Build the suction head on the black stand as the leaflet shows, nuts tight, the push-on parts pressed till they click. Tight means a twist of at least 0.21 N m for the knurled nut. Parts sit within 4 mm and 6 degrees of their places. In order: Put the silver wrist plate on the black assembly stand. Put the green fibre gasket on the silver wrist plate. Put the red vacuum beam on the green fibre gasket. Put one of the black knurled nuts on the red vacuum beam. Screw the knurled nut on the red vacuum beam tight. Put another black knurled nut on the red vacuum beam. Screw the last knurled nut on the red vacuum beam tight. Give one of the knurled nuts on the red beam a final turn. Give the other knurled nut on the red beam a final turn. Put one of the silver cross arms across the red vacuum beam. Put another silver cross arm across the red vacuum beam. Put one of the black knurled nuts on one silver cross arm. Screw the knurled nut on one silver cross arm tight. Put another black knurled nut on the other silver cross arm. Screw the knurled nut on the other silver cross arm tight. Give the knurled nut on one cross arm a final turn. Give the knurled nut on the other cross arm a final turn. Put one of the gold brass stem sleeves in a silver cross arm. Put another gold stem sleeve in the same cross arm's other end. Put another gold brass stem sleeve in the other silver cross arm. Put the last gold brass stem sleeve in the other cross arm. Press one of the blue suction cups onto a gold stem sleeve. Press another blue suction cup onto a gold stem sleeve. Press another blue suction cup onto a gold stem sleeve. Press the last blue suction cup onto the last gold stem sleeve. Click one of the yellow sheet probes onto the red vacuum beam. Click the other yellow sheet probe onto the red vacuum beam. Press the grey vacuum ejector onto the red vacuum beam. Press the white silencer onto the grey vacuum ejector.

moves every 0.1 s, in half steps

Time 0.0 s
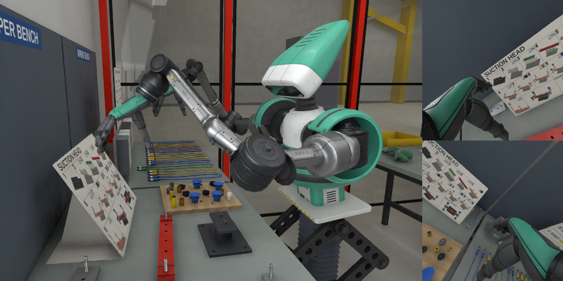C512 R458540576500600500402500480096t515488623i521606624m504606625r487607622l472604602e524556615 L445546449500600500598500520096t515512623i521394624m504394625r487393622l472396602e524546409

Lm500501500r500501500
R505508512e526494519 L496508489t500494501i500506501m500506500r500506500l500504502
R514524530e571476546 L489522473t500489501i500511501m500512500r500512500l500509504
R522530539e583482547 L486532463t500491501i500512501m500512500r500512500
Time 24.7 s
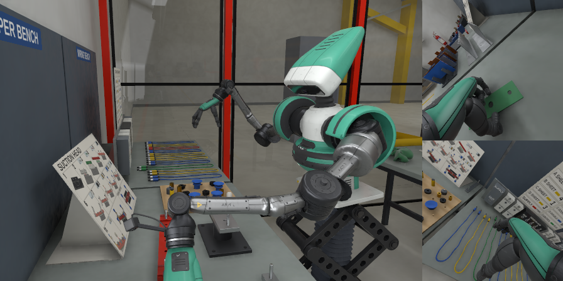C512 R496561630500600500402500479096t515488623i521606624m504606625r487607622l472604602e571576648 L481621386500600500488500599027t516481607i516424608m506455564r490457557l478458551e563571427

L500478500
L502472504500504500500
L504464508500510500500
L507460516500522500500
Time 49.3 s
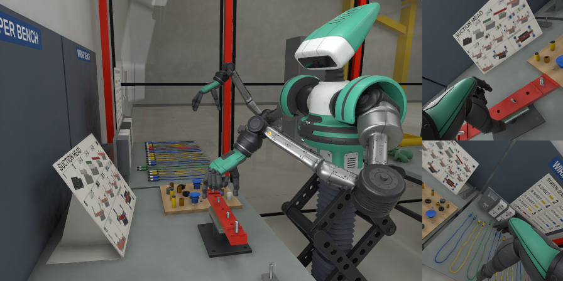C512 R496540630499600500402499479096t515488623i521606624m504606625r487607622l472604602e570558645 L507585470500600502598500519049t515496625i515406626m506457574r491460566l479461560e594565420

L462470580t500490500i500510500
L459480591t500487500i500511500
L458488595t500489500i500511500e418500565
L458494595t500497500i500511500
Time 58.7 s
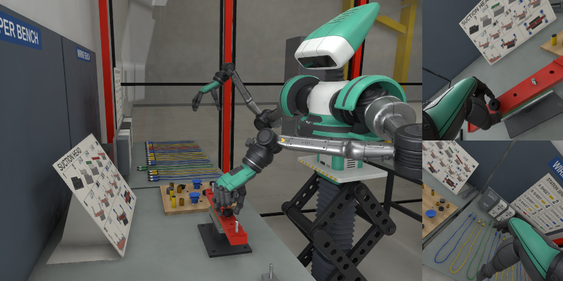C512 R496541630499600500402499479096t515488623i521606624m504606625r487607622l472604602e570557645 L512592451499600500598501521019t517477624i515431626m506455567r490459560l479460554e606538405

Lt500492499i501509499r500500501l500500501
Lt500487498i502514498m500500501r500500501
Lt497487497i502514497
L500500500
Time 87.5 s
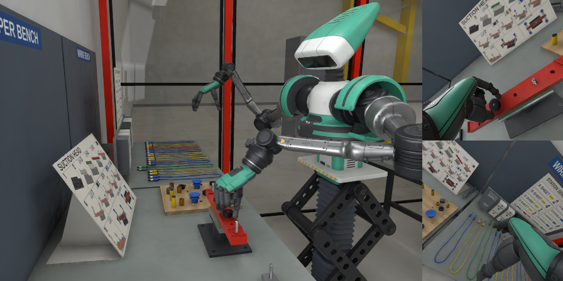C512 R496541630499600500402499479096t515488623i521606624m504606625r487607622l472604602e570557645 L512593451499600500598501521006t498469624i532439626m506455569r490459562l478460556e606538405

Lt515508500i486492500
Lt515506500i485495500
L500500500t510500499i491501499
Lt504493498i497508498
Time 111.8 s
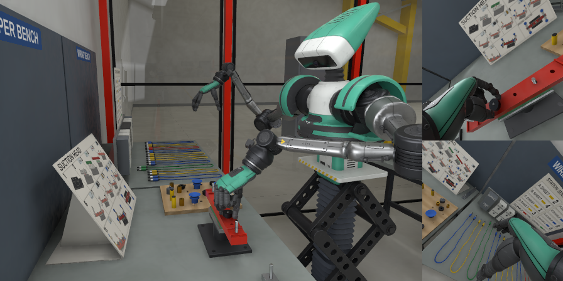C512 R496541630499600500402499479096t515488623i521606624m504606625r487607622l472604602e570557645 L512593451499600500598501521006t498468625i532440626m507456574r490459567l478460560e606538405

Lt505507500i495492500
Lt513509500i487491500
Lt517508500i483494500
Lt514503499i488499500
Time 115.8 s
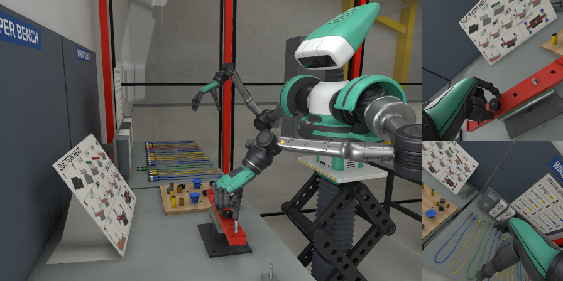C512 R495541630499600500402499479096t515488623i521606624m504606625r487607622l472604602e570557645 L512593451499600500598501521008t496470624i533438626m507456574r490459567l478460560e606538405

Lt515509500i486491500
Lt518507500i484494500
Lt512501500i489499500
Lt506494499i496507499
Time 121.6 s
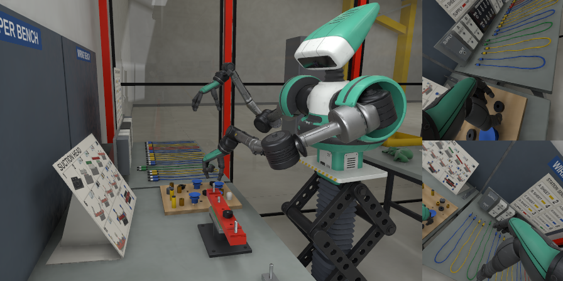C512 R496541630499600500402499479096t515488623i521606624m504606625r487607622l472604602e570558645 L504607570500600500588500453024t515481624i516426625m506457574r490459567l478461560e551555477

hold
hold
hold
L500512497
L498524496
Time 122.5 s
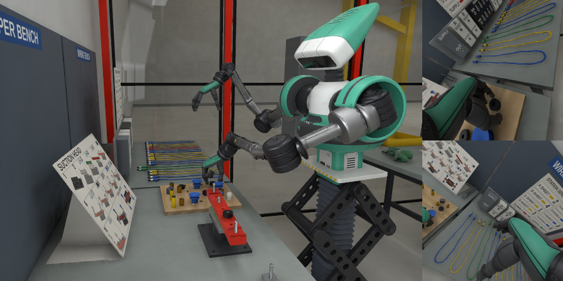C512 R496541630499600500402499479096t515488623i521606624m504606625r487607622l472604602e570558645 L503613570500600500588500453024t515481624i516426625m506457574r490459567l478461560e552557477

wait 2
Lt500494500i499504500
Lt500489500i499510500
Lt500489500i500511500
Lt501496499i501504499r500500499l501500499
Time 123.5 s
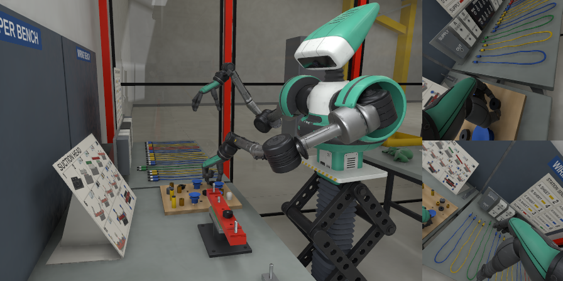C512 R496541630499600500402499479096t515488623i521606624m504606625r487607622l472604602e570558645 L503613569500600500588500453012t516472624i515433625m506457571r490459563l479461557e552557477

L500450487m500500497r500500497l500500498e490478481
L502432466503498500500m500500497r500500497l500500498e490470458
L502422437501494498500e494470435
L504424416500494500500m500500497r500499497l500499498e499472422
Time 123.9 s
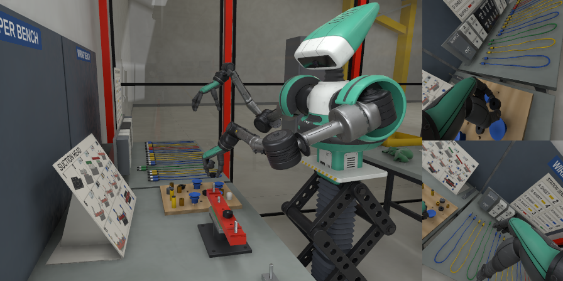C512 R495541630499600500402499479096t515488623i521606624m504606625r487607622l472604602e570557645 L503602565500600501589500454012t516472624i516433625m506457568r490460560l479461554e551552468

L506436404500494500500e509476414
L506444399498494499500m500500497r500499498l500499498
L505452396498494499500
L506460391498494499500m500499498r500499498l500499499
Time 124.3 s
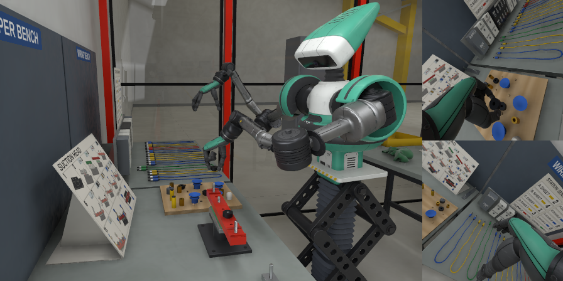C512 R496541630499600500402499479096t515488623i521606624m504606625r487607622l472604602e570557645 L504588542499600501591501459012t516472624i516433625m506456564r490459557l478460552e554548450

L506464389500494497500
L505468387500494497500e545478413
L506472386498494499500e553476417
L506478386498494499500e560480420
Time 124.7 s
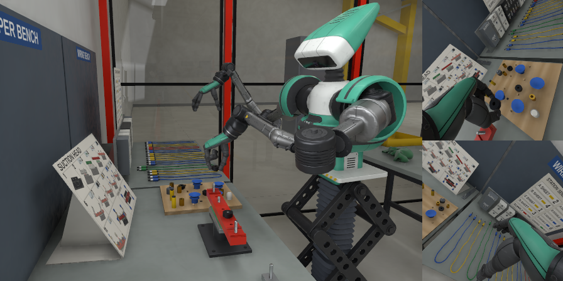C512 R496541630499600500402499479096t515488623i521606624m504606625r487607622l472604602e570558645 L505581518500600500593500463013t516472624i516433625m506456563r490458556l478459551e563544431

L506484386498494499500e568484427
L507490384500494497500e574486432
L507496384501494498500e578480437
L506512389500494500500
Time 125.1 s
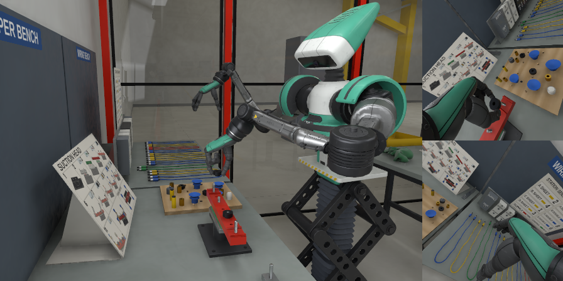C512 R496540630499600500402499479096t515488623i521606624m504606625r487607622l472604602e570558645 L506579497500600501594500467013t516472624i516433625m506456563r490458556l478459551e579540417

L506524399
L504534426498498499500
L503540458
L500528484
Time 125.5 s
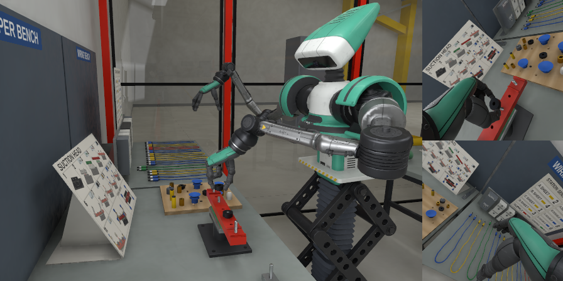C512 R496540630499600500402499479096t515488623i521606624m504606625r487607622l472604602e570558645 L507585478500600500595500469013t516472624i516433625m506456563r490458556l478459551e590540410

hold
L500500500
hold
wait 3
L500500500
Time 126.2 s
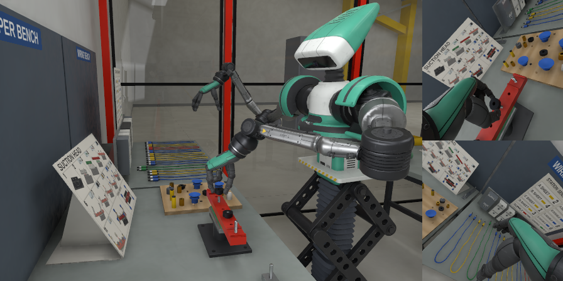C512 R496541630499600500402499479096t515488623i521606624m504606625r487607622l472604602e570558645 L507587478500600500595500469013t516472624i516433625m506456563r490458556l478459551e591540410

L501504498502500501500
L503506497503500503500
L503506500
L502506501
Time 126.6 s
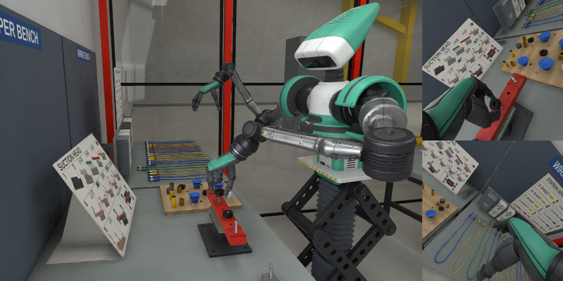C512 R496540630499600500402499479096t515488623i521606624m504606625r487607622l472604602e570558645 L507588477499600502595501469013t516472624i516433625m506456563r490458556l478459551e592541410

L500506500
L498504499
L500504500
L500506500
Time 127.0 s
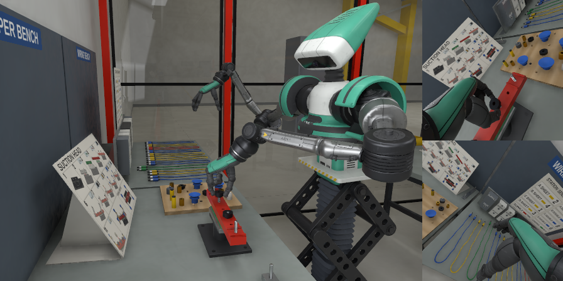C512 R496541630499600500402499479096t515488623i521606624m504606625r487607622l472604602e570558645 L507589478499600502595501469013t516472624i516433625m506456563r490458556l478459551e592541410

L500508500
L501510498
L502508501
L502508501
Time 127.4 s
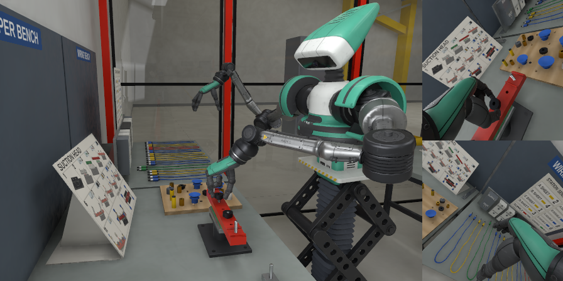C512 R495541630499600500402499479096t515488623i521606624m504606625r487607622l472604602e570558645 L507591477499600502595501469013t516472624i516433625m506456563r490458556l478459551e592542410

L502506501
L501506498
hold
L500500500
L502498501
hold
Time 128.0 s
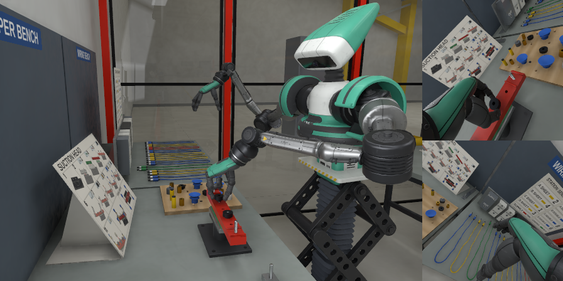C512 R496541630499600500402499479096t515488623i521606624m504606625r487607622l472604602e570558645 L507592477499600501595501469013t515471623i515433625m506456563r490458556l478459551e592542410

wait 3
Lt501489497i501511497
Lt501496499i501504499m500500501r500500501l500500501
Lt500505500i500495500m500500502r500501502l500501502
Lm500500503r500501503
Lt501504500i499497500m500500503l501500502
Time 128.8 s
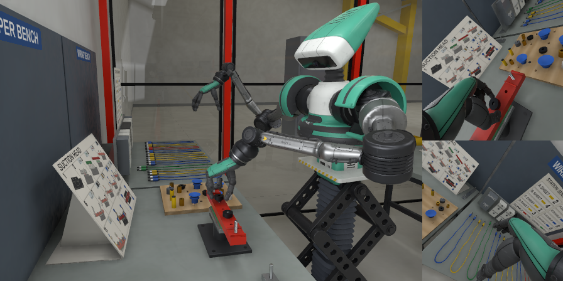C512 R496541630499600500402499479096t515488623i521606624m504606625r487607622l472604602e570558645 L507592478499600502595501469018t515475623i515429625m506456565r490459558l478460553e592542410

Lr500500502l501500502
Lt502500500m500500502
Lt501498500i499501500r500500501
Lt501494499i501506499r500500501l500500501
Lt500489498i501512498m500500501
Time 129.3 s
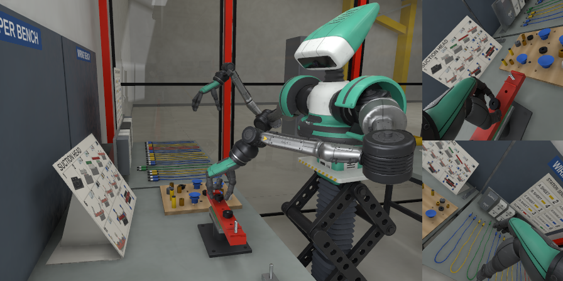C512 R496541630499600500402499479096t515488623i521606624m504606625r487607622l472604602e570558645 L507592478499600502595501469014t517473623i515431625m506456568r490459561l479460555e592542410

Lt500486498i502514498r500500501
Lt497489498i502513498m500500501l500500501
Lt497489497m500500501
Lt496488497i504513497
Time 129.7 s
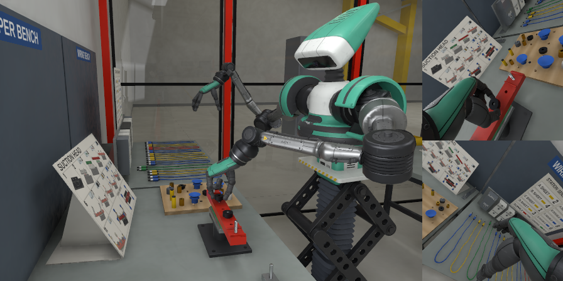C512 R496541630499600500402499479096t515488623i521606624m504606625r487607622l472604602e570558645 L507592478499600502595501469012t515471624i516432625m506456568r490459562l478460556e592542410

Lt496487497i505513497m500500501
Lt495486497i506514496
Lt495485497i504514496r500500501
Lt497484497i503515496
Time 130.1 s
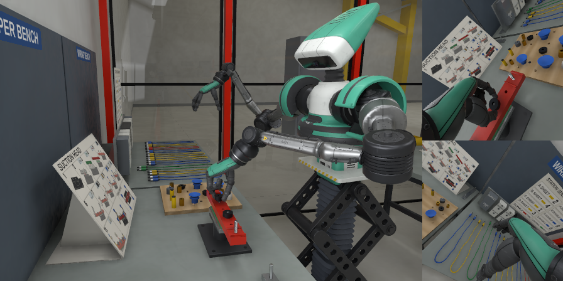C512 R496541630499600500402499479096t515488623i521606624m504606625r487607622l472604602e570558645 L507592478499600502595501469008t506468623i525435625m506456569r490459562l478460556e592542410

Lt499485498i501515497
Lt501486498
Lt496499500i503501500
Lt495502500i504498500
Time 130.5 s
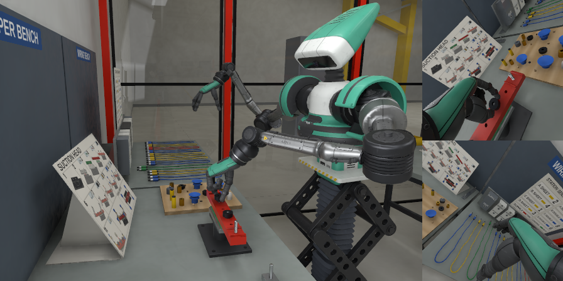C512 R496541630499600500402499479096t515488623i521606624m504606625r487607622l472604602e570558645 L507592478499600501595501469003t500465624i530439626m506456569r490459562l478460556e592542410

Lt496503500i504497500
Lt502506500i499494500
Lt510509500i490492500
Lt516508500i484492500
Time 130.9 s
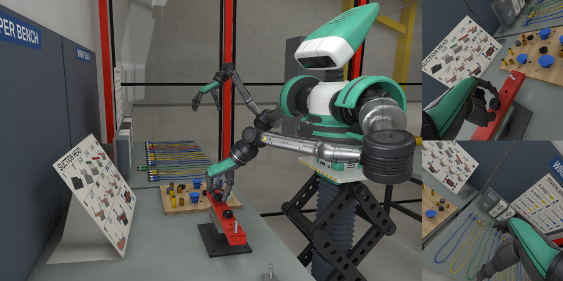C512 R496541630499600500402499479096t515488623i521606624m504606625r487607622l472604602e570558645 L507592477499600501595501469014t504472624i526431626m506456569r490459562l478460556e592542410

Lt515506500i485496500
Lt509499499i492502499
Lt504491498i498510498
Lt501486497i501514497
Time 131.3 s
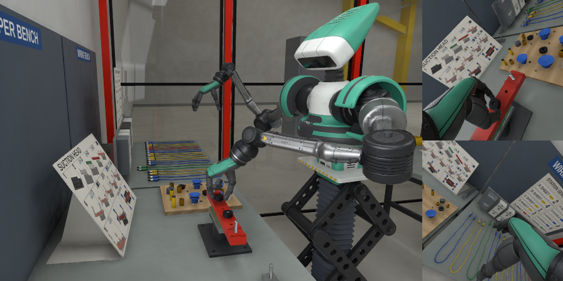C512 R496541630499600500402499479096t515488623i521606624m504606625r487607622l472604602e570558645 L507592477499600501595501469013t516472623i515432625m506456569r490459562l478460556e592542410

Lt498488498i502513498m500500501
hold
Lt497490497i504512497
Lt496489497
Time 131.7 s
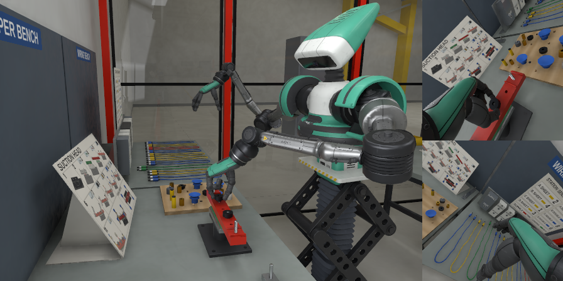C512 R496541630499600500402499479096t515488623i521606624m504606625r487607622l472604602e570558645 L507592478499600501595501469010t514470623i517433625m506456570r490459562l478460556e592542410

Lt496488497i505513496
Lt496486498i505513497
Lt496485498i504514497
Lt498485498i502514497
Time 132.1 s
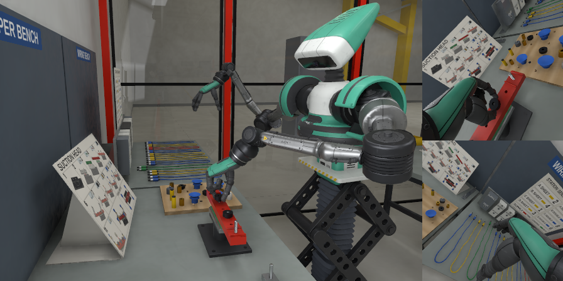C512 R496540630499600500402499479096t515488623i521606624m504606625r487607622l472604602e570558645 L507592478499600502595501469005t504467624i526437626m506456570r490459562l478460556e592542410

Lt500486498i500514497
Lt496498500i503502500
Lt496501500i505499500
Lt496503500i505498499
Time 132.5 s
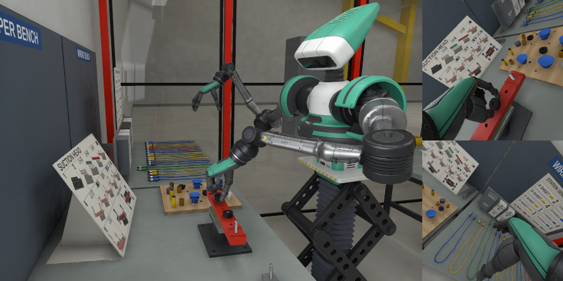C512 R496541630499600500402499479096t515488623i521606624m504606625r487607622l472604602e570558645 L507592478499600501595501469003t499465624i530438626m506456570r490459562l478460556e592542410

Lt499505500i501496499
Lt506508500i493492500
Lt514509500i486491500
Lt517507500i484494500
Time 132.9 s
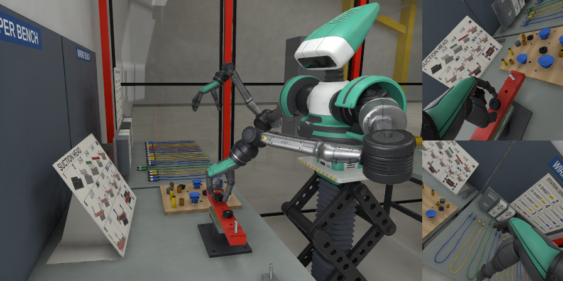C512 R496541630499600500402499479096t515488623i521606624m504606625r487607622l472604602e570558645 L507592477499600501595501469017t508474624i522429625m506456570r490459562l478460556e592542410

Lt512501500i489500500
Lt506494498i496507499
Lt502488497i501513498
Lt501487497i502514497
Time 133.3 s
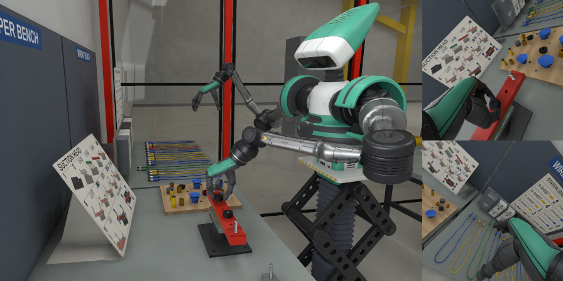C512 R496541630499600500402499479096t515488623i521606624m504606625r487607622l472604602e570558645 L507592477499600501595501469011t517471623i515433625m506456570r490459562l478460556e592542410

Lt498489498
Lt497490498i503511497
Lt496489497i504512497
Lt495488497i505512497
Lt495487498i505513497
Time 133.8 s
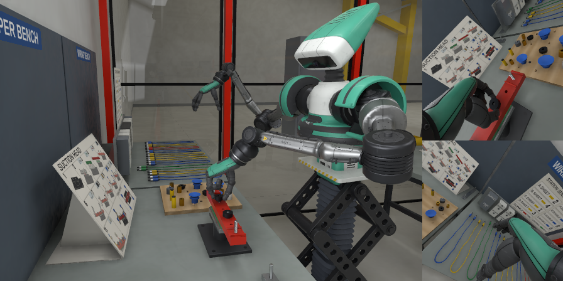C512 R496541630499600500402499479096t515488623i521606624m504606625r487607622l472604602e570558645 L507592478499600502595501469011t513470623i518433625m506456570r490459562l478460556e592542410

Lt496486498i504514497
Lt498485498i503514497
Lt499485498i501514497
Lt501485498i499514497
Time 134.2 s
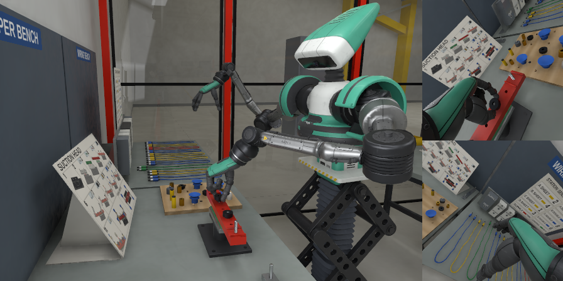C512 R496540630499600500402499479096t515488623i521606624m504606625r487607622l472604602e570558645 L507592478499600501595501469004t503466624i528437626m506456570r490459562l478460556e592542410

Lt496499500i504501500
Lt495502500i505498500
Lt497504500i503496500
Lt503507500i496493500
